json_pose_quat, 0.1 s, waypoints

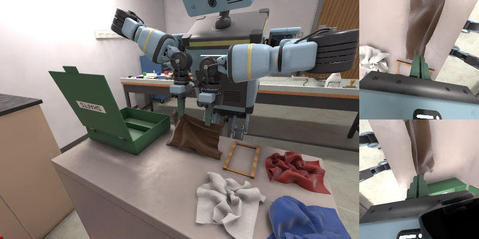R 381 -85 138, 12 0 -99, 99 0 12, 2. L 393 41 122, 11 0 -99, -99 1 -11, 2. Base. Camera 946 226 420, -78 -44 -44, -47 88 -5
{"right": {"position": [0.381, -0.085, 0.138], "rotation": [0.041, 0.707, 0.705, 0.042], "gripper": 0.002}, "left": {"position": [0.393, 0.041, 0.122], "rotation": [0.041, -0.704, 0.708, -0.039], "gripper": 0.002}, "base": [0.000, 0.000, 0.000]}

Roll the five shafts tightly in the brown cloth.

{"right": {"position": [0.340, -0.082, 0.116], "rotation": [0.059, 0.705, 0.704, 0.063], "gripper": 0.004}, "left": {"position": [0.363, 0.039, 0.099], "rotation": [0.062, -0.702, 0.707, -0.061]}, "base": [0.000, 0.001, 0.000]}
